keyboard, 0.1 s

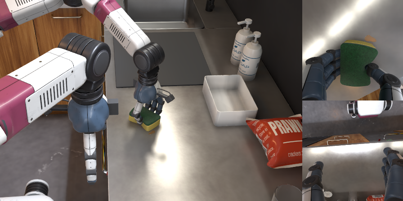R -100 585 526, 0 100 0, -11 0 99, 126, tips 0 -75 145, 23 74 147, 0 74 147, -23 74 147. L 20 825 897, 0 100 -1, -62 0 -79, 39, tips 0 31 145, 23 -26 147, 0 -26 147, -23 -26 146. Camera 846, 3 65 76, 100 -4 0

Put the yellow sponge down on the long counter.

L> d4 s6 x15
